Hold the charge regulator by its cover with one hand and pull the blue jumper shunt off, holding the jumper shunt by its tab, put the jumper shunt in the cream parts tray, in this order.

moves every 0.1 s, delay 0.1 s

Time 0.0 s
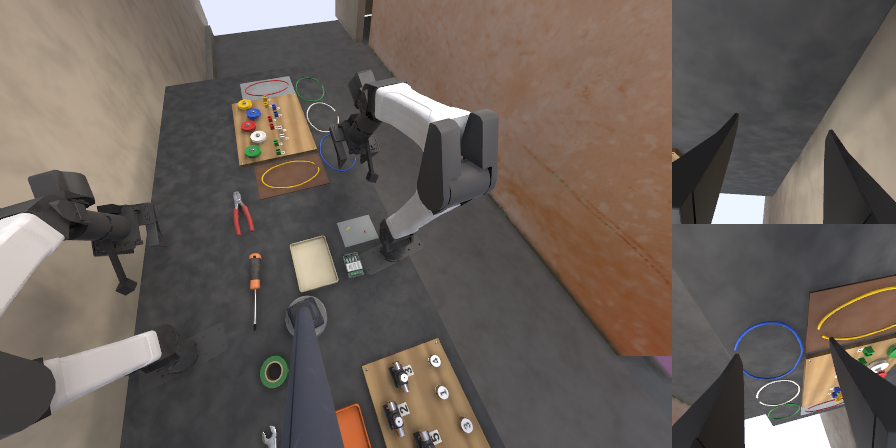C561 R510630380470587539410487459075 L375634311479586546404489476075

hold
R500500498498500500500 L505500499500502500500
R500500494496500500460 L513499499500505500460
R499500487492499499460 L528499497500510499500
R499500480487499498460 L545498495500516499500
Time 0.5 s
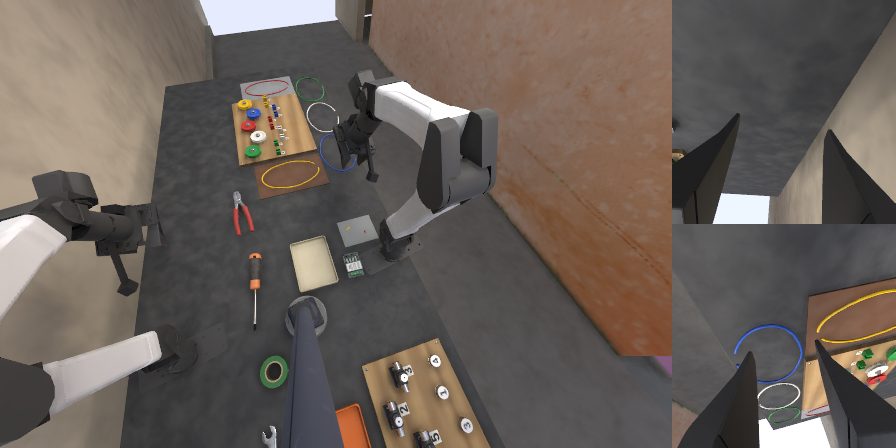C561 R510630378470588536410486460041 L379634310481586547403489480061

R498502476484499497474 L556498494500519499500
R498503474483499497500 L560497494500521499500
R499504473483499497500 L560498495500522498500
R499503472482499496500 L559499495499522498500
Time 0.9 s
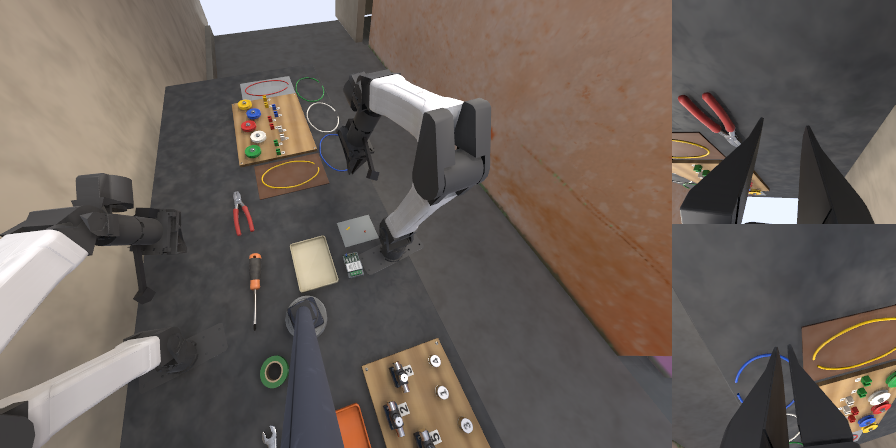C561 R509631368474595515410481462008 L402633309496586550401491508035

R499503473482499496500 L558500495499521499500
R499503474483499495500 L558500494499521499500
R500503474483499494500 L558500493499522499500
R499503474483500494500 L558501494499522499500
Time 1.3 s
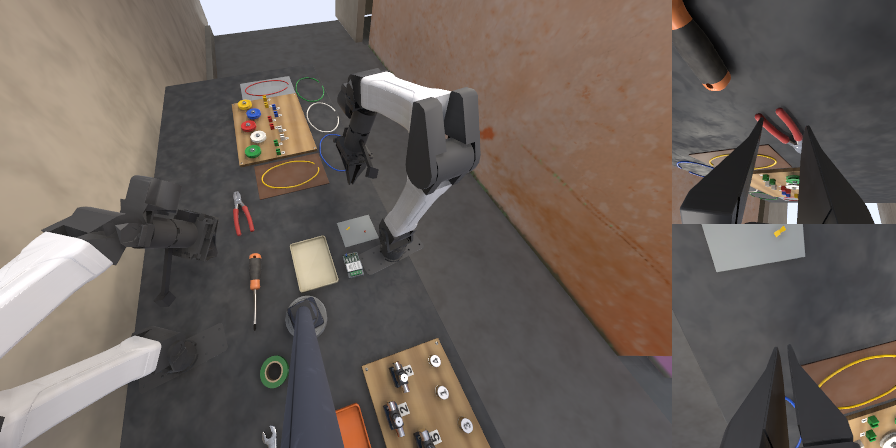C561 R509632358480598492409479465008 L425632307512587549407493535035

R499503474484500494500 L557502495499521499500
R499504473484500493500 L558500496499521499500
R499504474484500492500 L558500495499521499500
R498504474484500492500 L559502495499521499500
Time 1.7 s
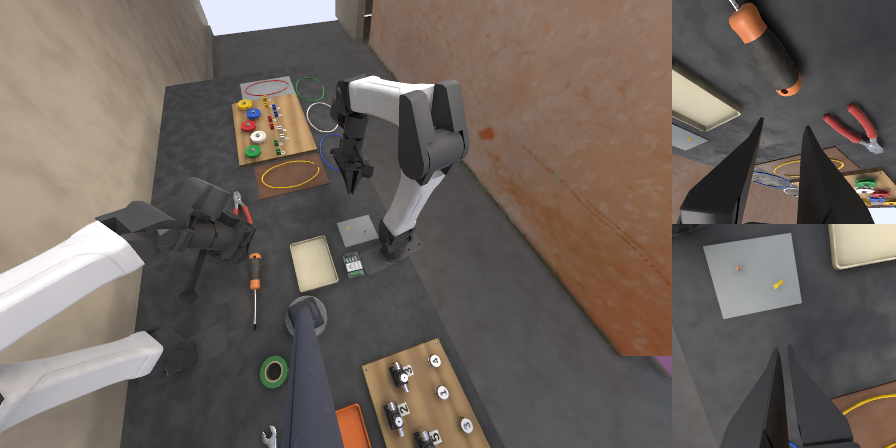C561 R509634349488596474407480469008 L444632306524587544418495557035

R498504475485500492500 L559505493499521499500
R499505475485500491500 L559506493499521499500
R499506474485500490500 L560508492498522499500
R499505474485500489500 L561509493498522499500
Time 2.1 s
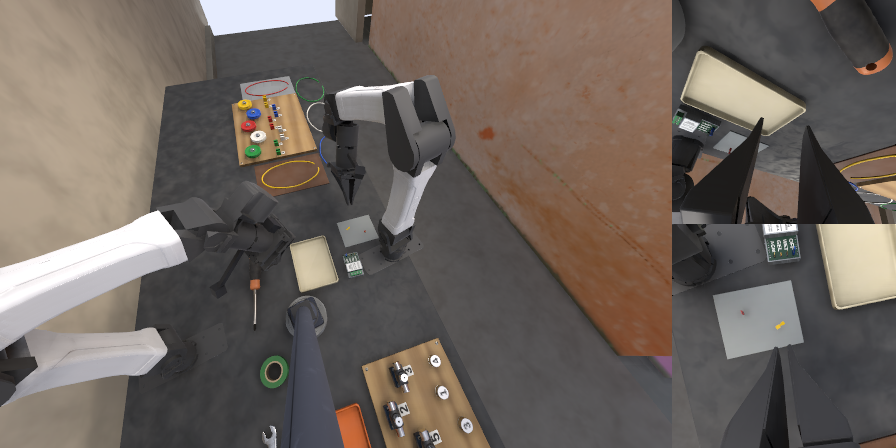C561 R508636339500589454405486473008 L469635304538587533439497579035

R499505475486500489500 L560510493498521499500
R500505475486500489500 L559512493499521499500
R500505478487500489500 L553514494499520500500
R500506481489500491500 L543515496499517500500
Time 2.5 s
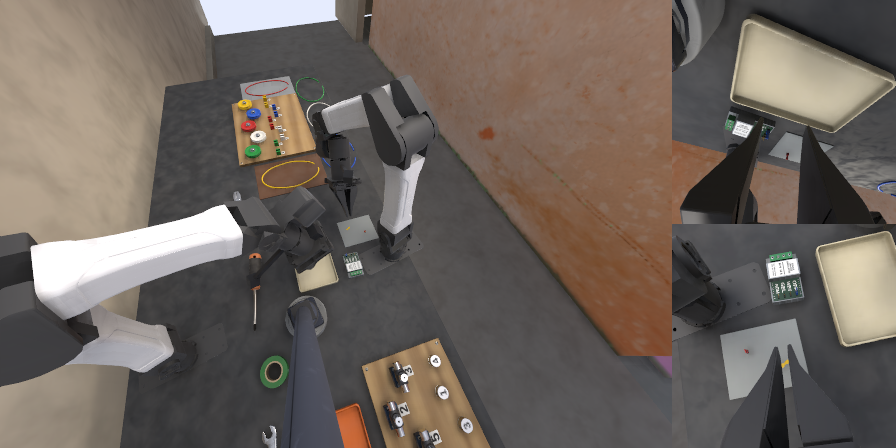C561 R508638330512578439403495475008 L491639302546586520463499593035

R500505486492501493500 L532514498499512500500
R501503490495501495500 L521511499499508500500
R501502495497500497500 L512507499499505500500
hold
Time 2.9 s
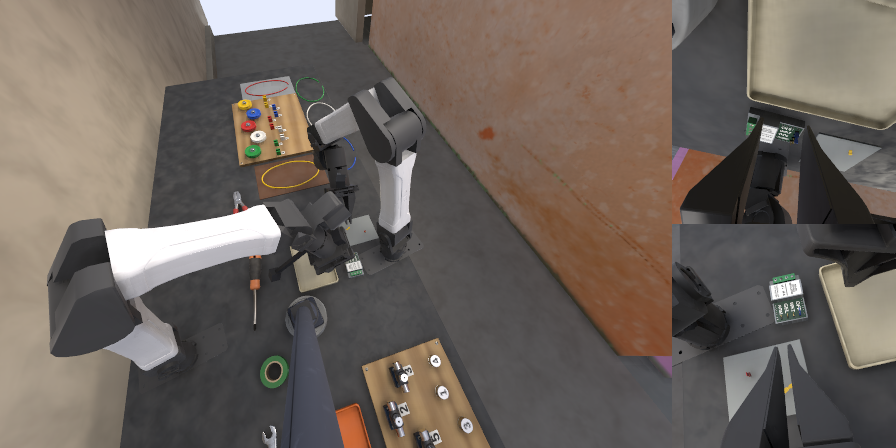C561 R508640326517572433403499475008 L500643301548587513475500597035

R500500499
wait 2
L505501500501501498500
L511503499503501496500
L517507498504501494500
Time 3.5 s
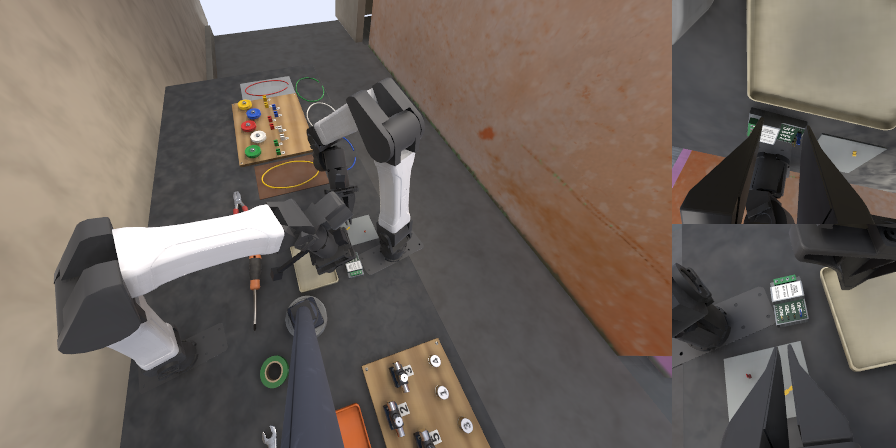C561 R508640326517572433403500475008 L502643301549586513476500597035

L521510498504501494500
L521510499505501494500
L518510500505501493500
L513508500504501494500
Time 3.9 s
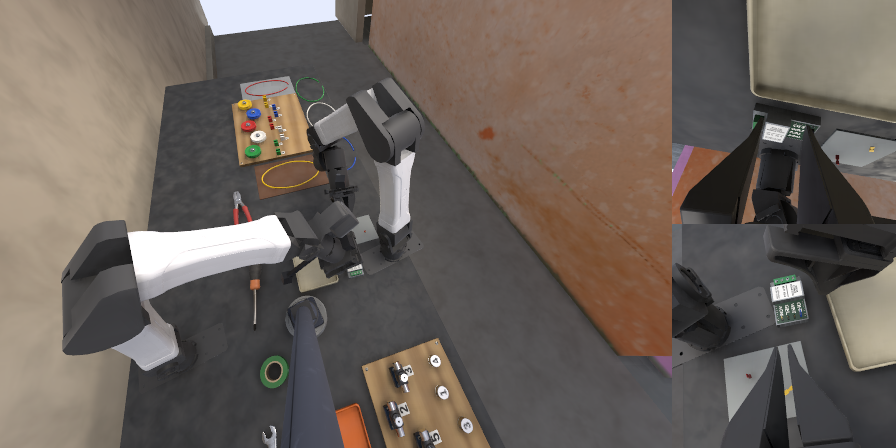C561 R508640326517572433403500475008 L509647300556581517477495597035

L508506500502501496500
L504504500501501498500
hold
hold
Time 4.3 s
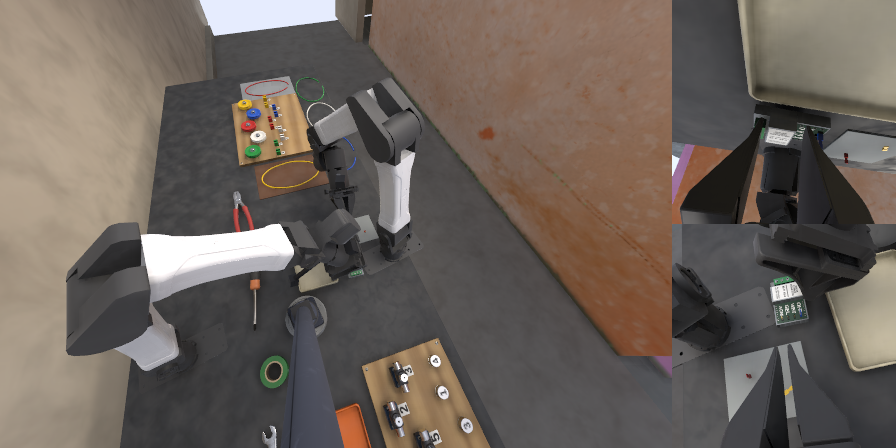C561 R508640326517572433403500475008 L512648301560578519478494597035

L501501500
L502503500
L504504500501500499500
L504503500
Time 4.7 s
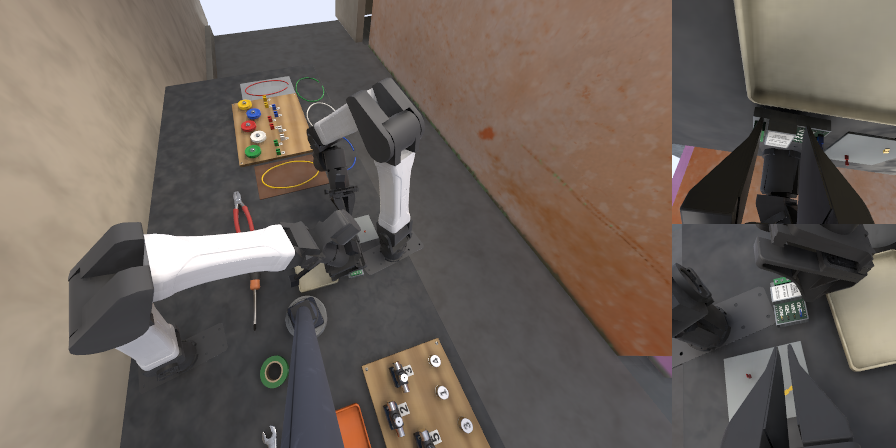C561 R508640326517572433403500475008 L512649301560578519478494597035

L504502500
hold
hold
hold
R496502493501500500500 L500501500500500500481
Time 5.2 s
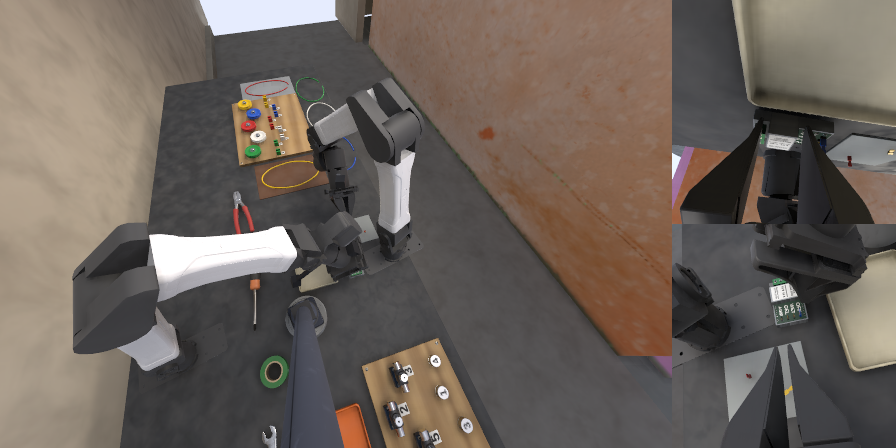C561 R508640326517572433403500475008 L513650300561577519478493597035

R491504487502499501500
R487505483
R486505483502499501500
R489504487502499501500
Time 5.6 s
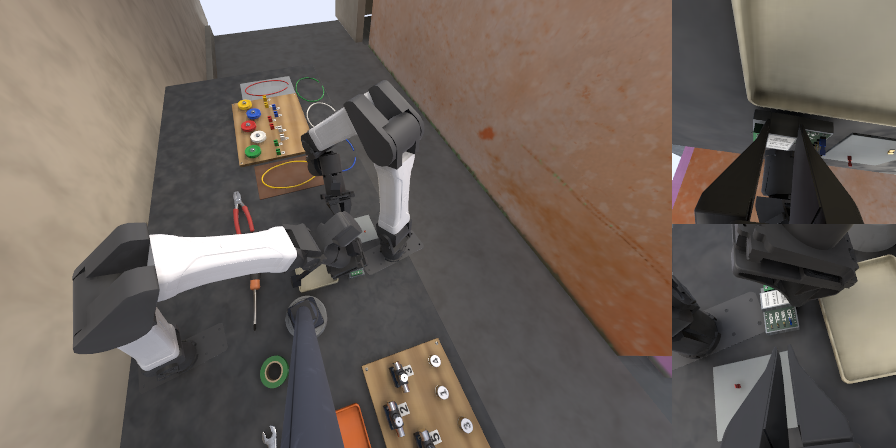C561 R504641320517574435403499474008 L513650301561577519478493597024

R493503491502499501500
L500501500500500500490
R499501498
hold
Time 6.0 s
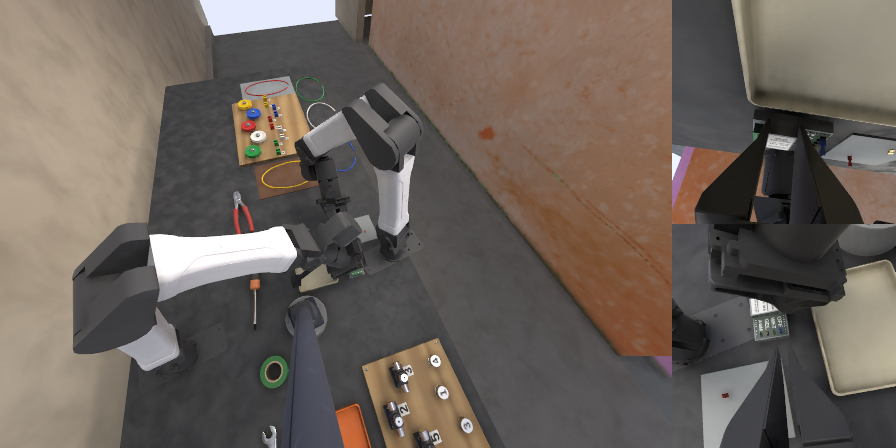C561 R502642318517575436404499473008 L513650301561577519478493597024

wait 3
R501501497500500501500 L499495501503499500500
R502501493 L497489502506499501500
R504504487500501501500 L496487504509499502500
R506506483 L496489505511499502500
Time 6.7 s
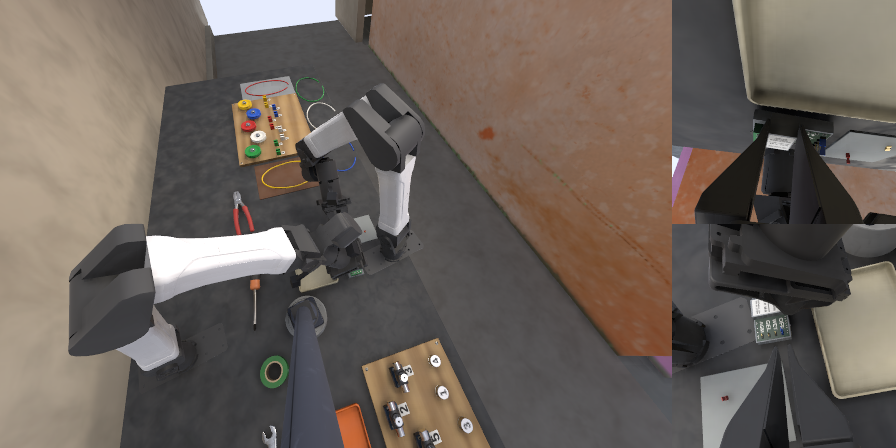C561 R503642316517575436404498473008 L512648301560577523477488597024

R506508486 L497493505510499502500
R504508490499500501500 L499496504507499501500
R502506495
L501498501502500499500
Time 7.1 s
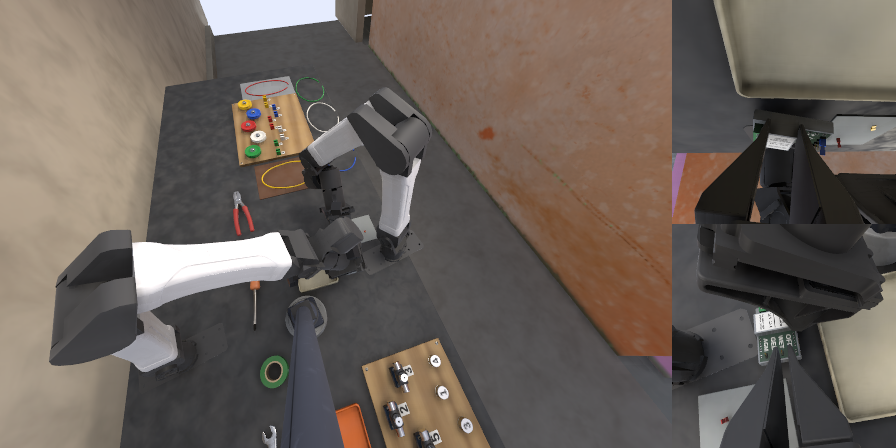C561 R505645312516575436404498474008 L511646302557576532476478595024

hold
hold
R499504497
R498507495500500501500
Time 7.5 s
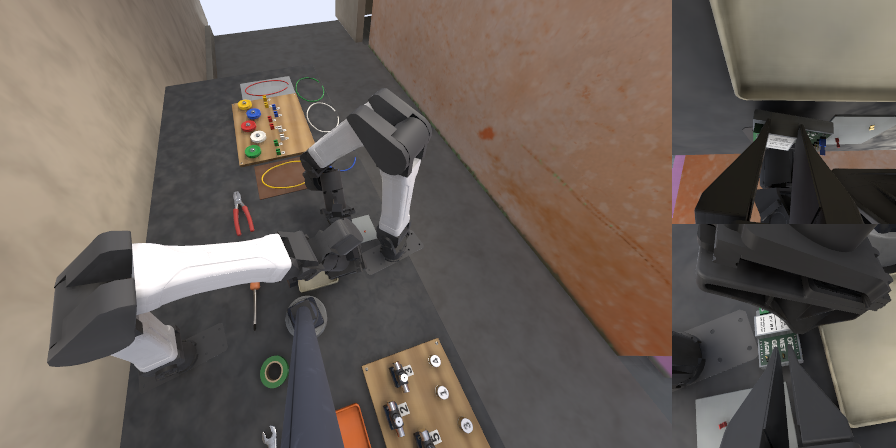C561 R505646311516575435404497474008 L510646302557576532476477594024

R498509495499500501500
R498509497499500501500
R499507498499500501500
R499504499
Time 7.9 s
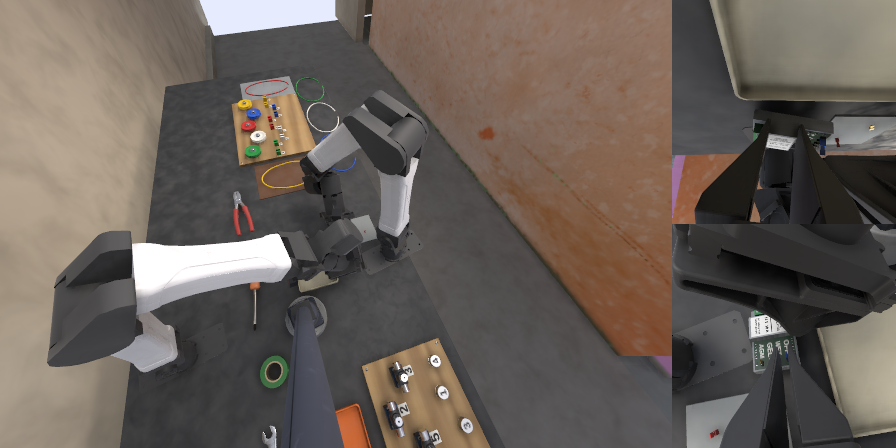C561 R504649310515574435404496473008 L510646302557576532476477595024

R500502500
R500501500
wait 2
R500501499
R500502499500500501492
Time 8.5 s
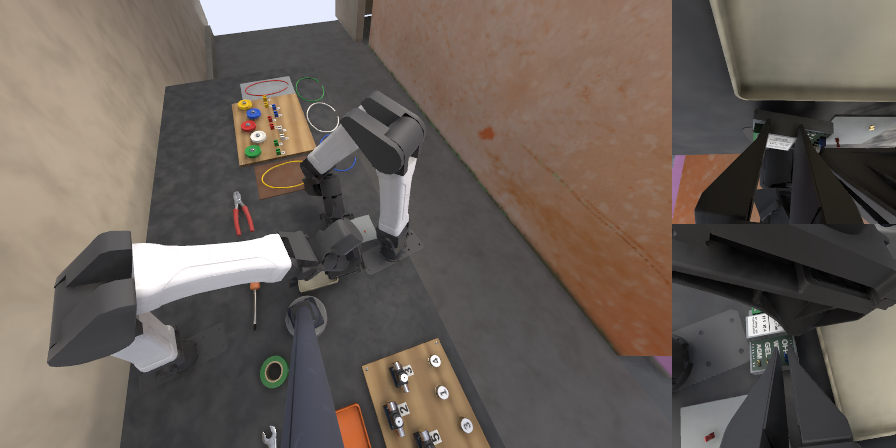C561 R504650309515574435404496474008 L510646302557576532476477595024

R500502499
hold
L502497502
hold
R500499500
R500498499
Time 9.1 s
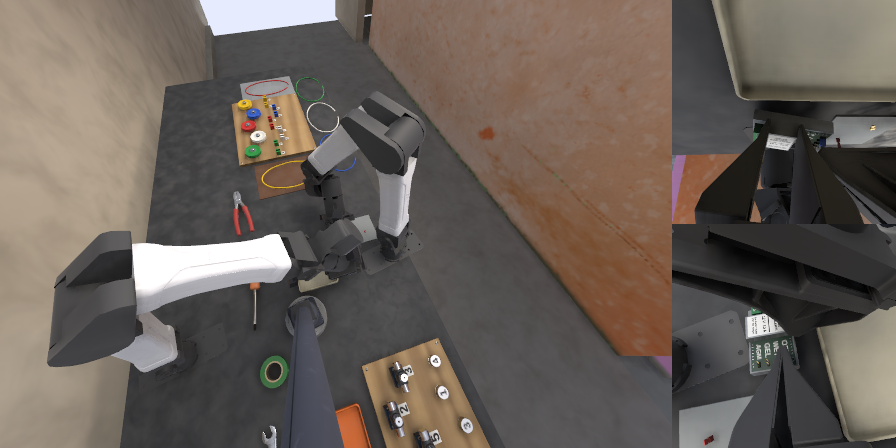C561 R504650309514574434404495474000 L510646302557576532476478595024

R500496499
R500495499
R501493498
R501491497
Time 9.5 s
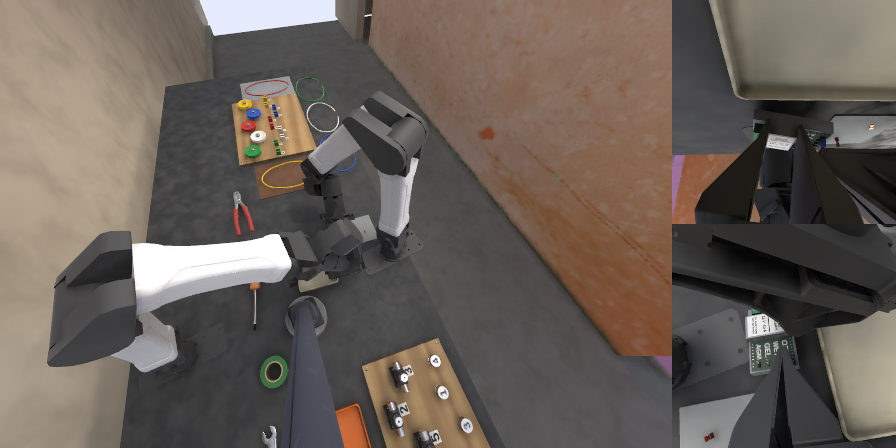C561 R504649309514575436404495473000 L510646302557576533476477594024

R501489496
R501487496
R501486500
R500486504
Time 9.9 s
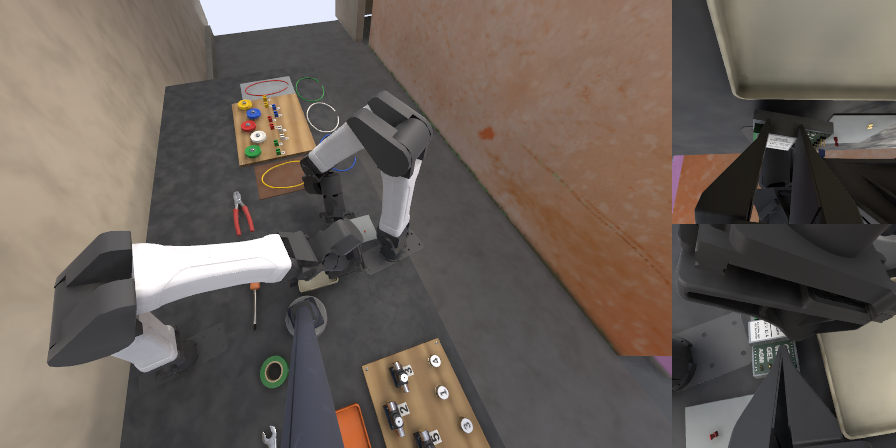C561 R505646309514575435404495473000 L510646303557575533476477594024

R499490504
hold
hold
hold
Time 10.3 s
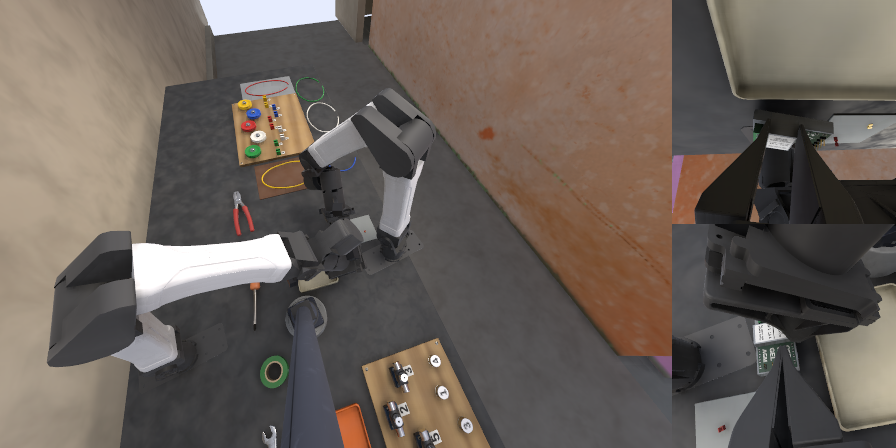C561 R504643310514574434404495474000 L510646303557575533476477594024

R499500503500502500500 L502499499497501498500
R497500507501504499500 L502501497494501498500
R493500512501508499500 L504504495491502497500
R489500516502512499500 L505508496490501497500
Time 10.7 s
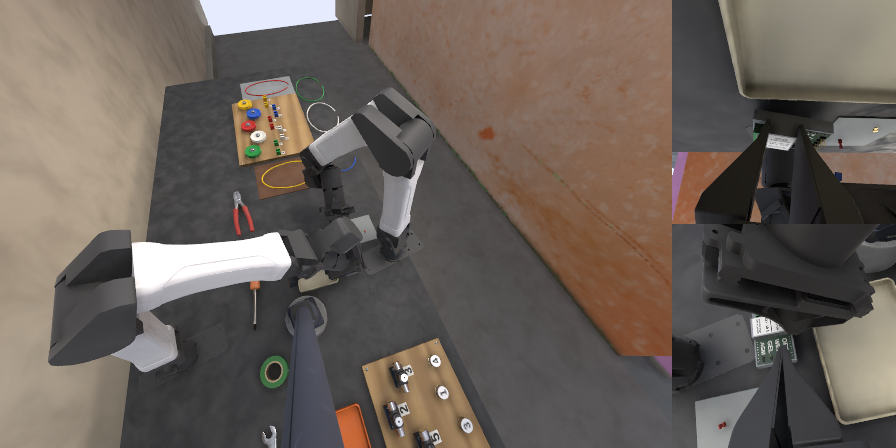C561 R503643312511575435402496478000 L511647301559576527477484596024

R485500516502514500500 L504509497491501497500
R482499514502514500500 L503508498494501498500
R479500510501514500500 L503505499
R477501505501514500500 L503503500499500499511
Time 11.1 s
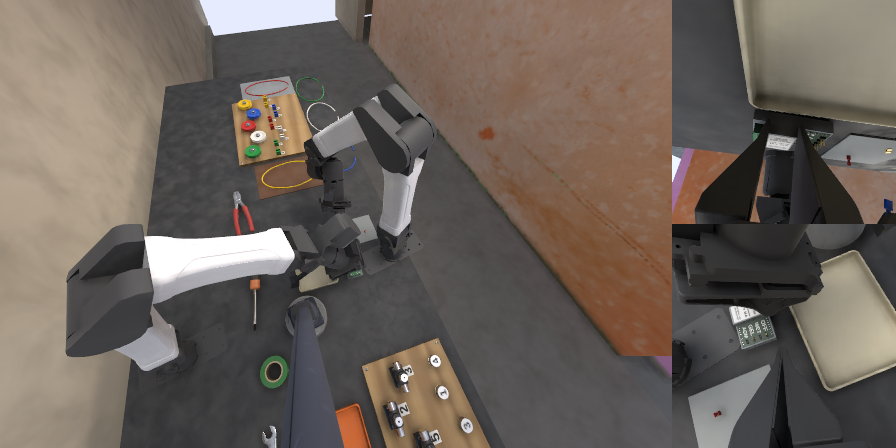C561 R498643317501576435400496494000 L512650300561577520478492597024

R476502501501514500500
R477503498502515500500
R478504495502515500500
R479506492501514500500 L498501499
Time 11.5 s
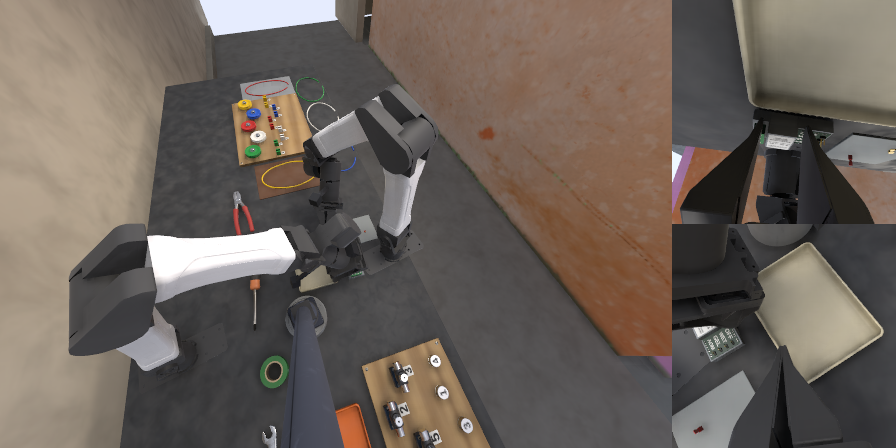C561 R488644317488578438401497515000 L513650301561576520478493597035

R480508491501514501500 L495495498
R483509490501514501500 L490487496
R486511490501514500500 L479475491
R489514490501514500500 L466468486
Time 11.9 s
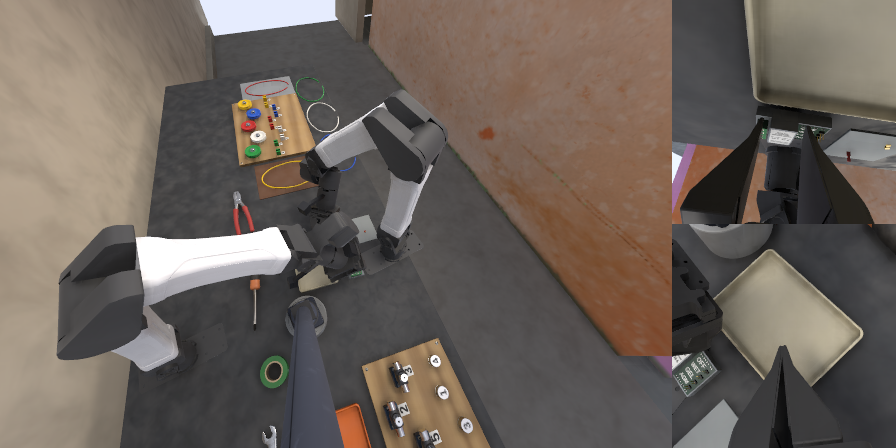C561 R482647314478579442405496531000 L510647300561577520478493597035

R492514492501512500500 L456470482
R495512494501510500500 L450477480
R497509496500507501500 L446483477
R499506497500504501500 L444487476
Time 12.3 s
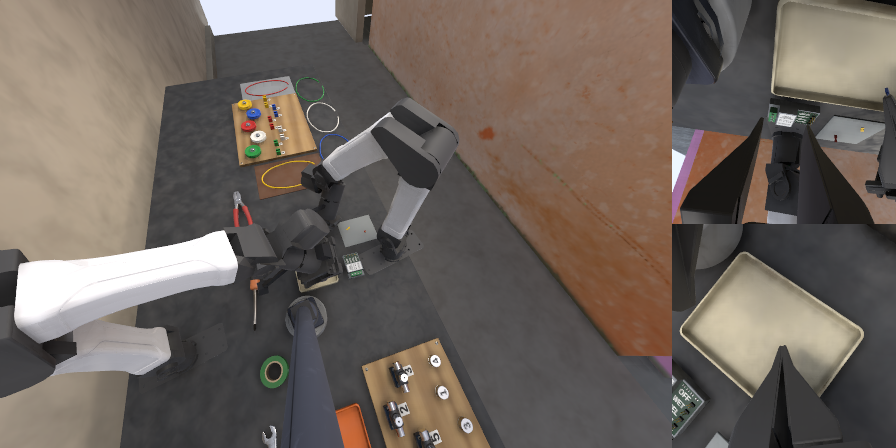C561 R479652312470580448411496545000 L494636293561576520477493597035

R500503498500502500500 L448490479
L457492484
R500500500 L469494489
L480496493
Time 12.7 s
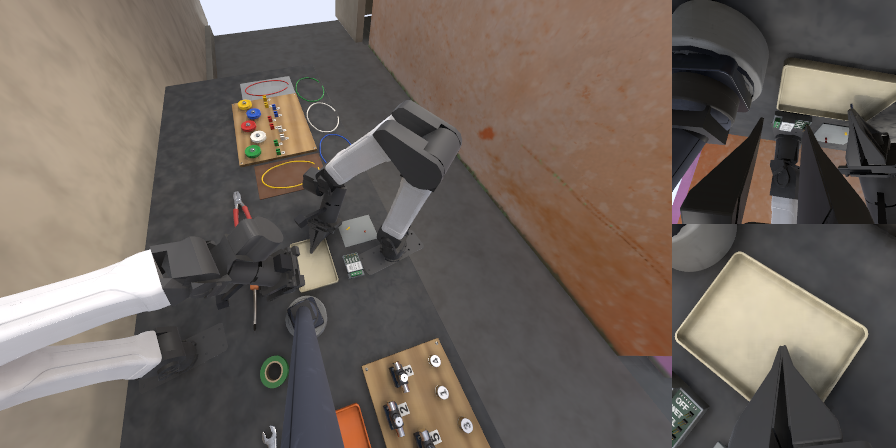C561 R479653311468580448412495547000 L475632286561577520477493597035

L490498496
hold
hold
hold
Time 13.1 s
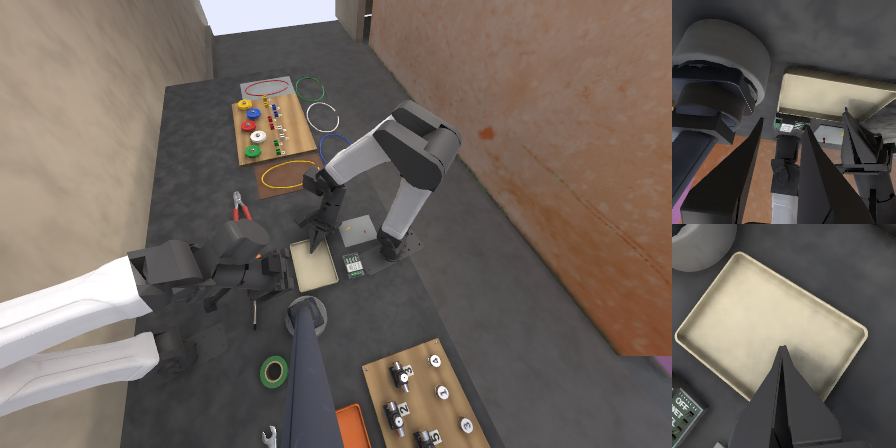C561 R479653311468580448412495547000 L472631285561577520477493597035

R500504500
R500507499500500500524
hold
R500503500
R500501500
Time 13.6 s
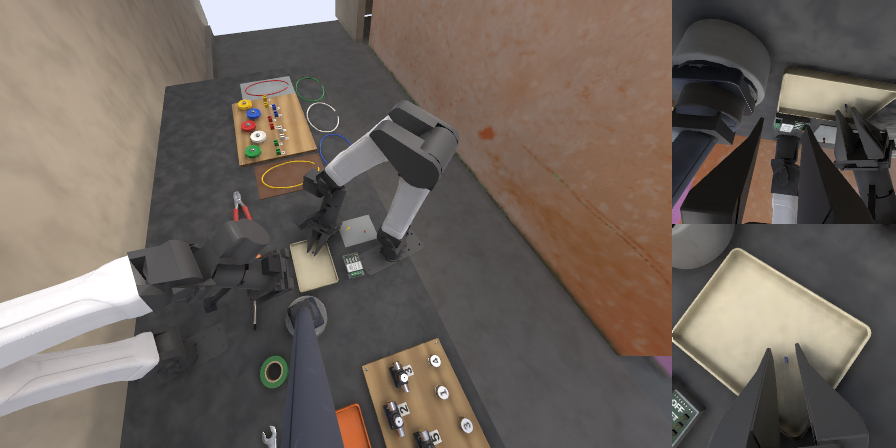C561 R479655311468580448412495547024 L472631285561577520477493597035

R500499500
R500493500
R500484499
R500471499
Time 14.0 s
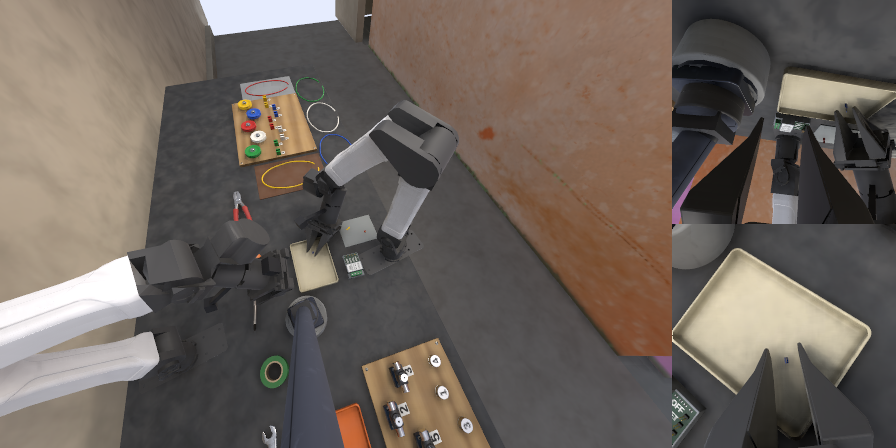C561 R479653311468580448412495547024 L472631285561577520477493597035

R500460499
R500459499
R500465499
R500475500
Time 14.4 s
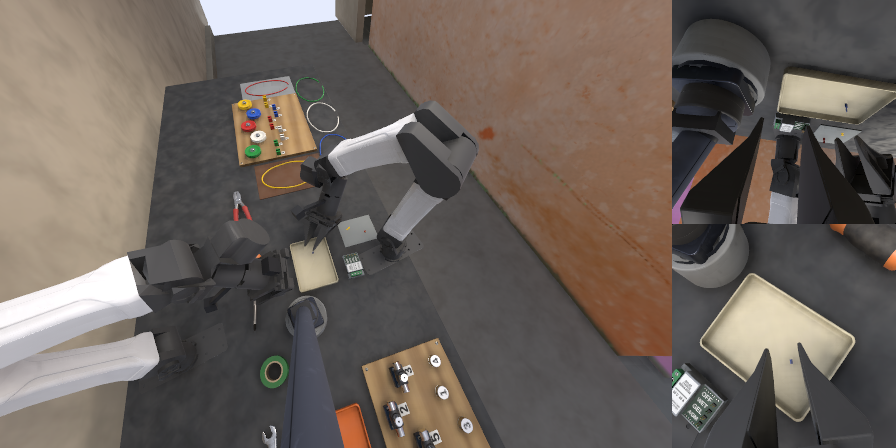C561 R479641311468580448412495547024 L472631285561577520477493597035

R500484501
R500491500
R500496500
hold
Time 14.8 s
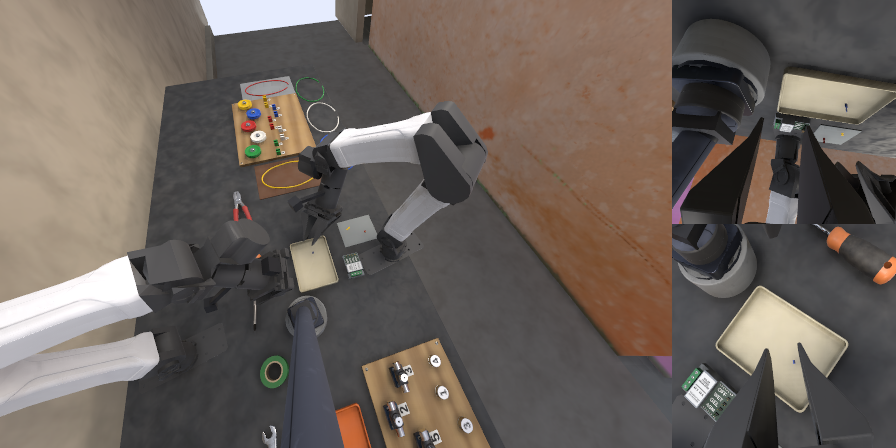C561 R479634310468580448412496547024 L472631285561577520477493597035

hold
hold
hold
hold
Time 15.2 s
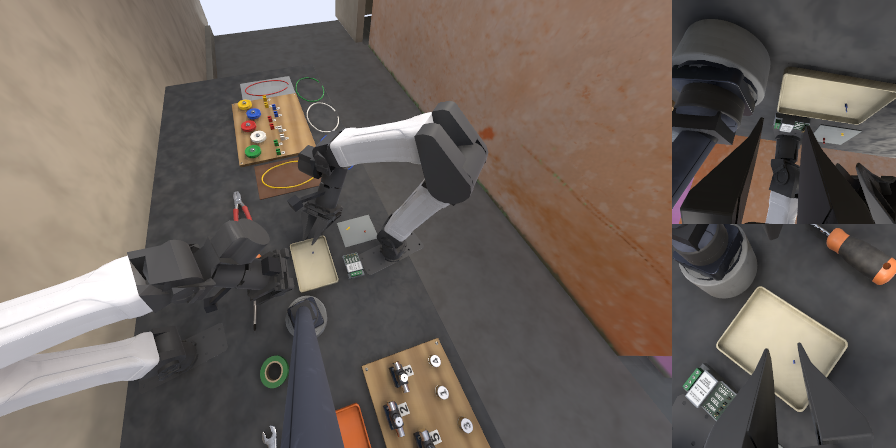C561 R479634311468580448412495547024 L472631285561577520477493597035

hold
hold
hold
hold
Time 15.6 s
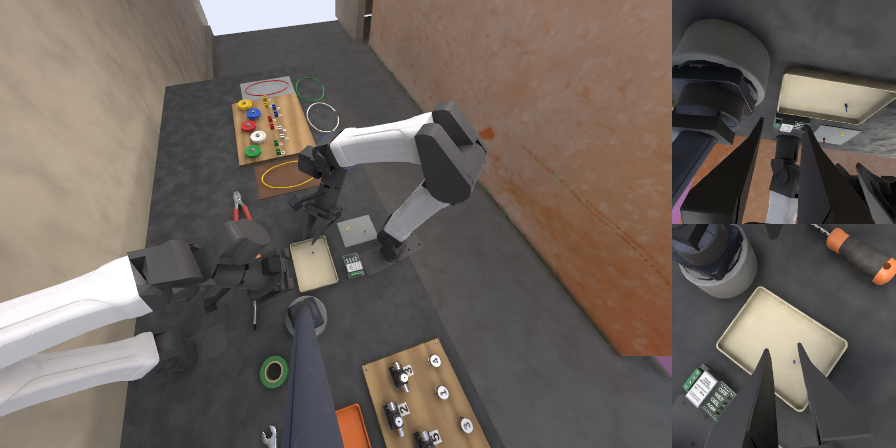C561 R479634311468580448412495547024 L472631285561577520477493597035

done
